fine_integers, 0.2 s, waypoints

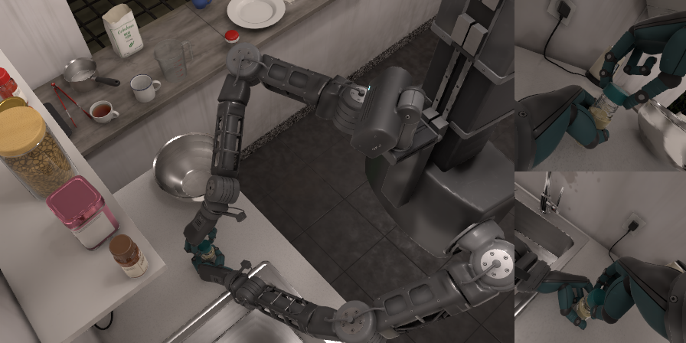R 525 -262 121, 0 -1 -100, 99 15 0, 30, tips 14 22 124, 24 66 125, 5 67 125, -10 44 55. L 516 -284 42, -26 -90 -36, -96 29 -3, 15, tips 16 -31 123, 24 -58 123, 8 -64 123, -10 -44 56. Base. Camera 615 338 1407, -23 -49 -84, -87 50 -5
52531,-26229,12129,20384,23788,-43,2950,1382,2221,12386,2439,6621,12514,550,6722,12526,-1005,4371,5542,51606,-28365,4176,12008,-16533,8580,1498,1606,-3099,12274,2382,-5821,12328,753,-6373,12300,-1013,-4408,5633,0,0,0

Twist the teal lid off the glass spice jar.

51864,-28037,14444,20687,23579,-6,1465,1863,6170,10735,2049,4613,11784,534,4837,11681,-1004,4379,5544,51438,-28408,3961,11980,-16478,8618,30,1359,-4700,11674,2231,-5321,12178,603,-5623,11900,-1006,-4295,5603,0,1,-1
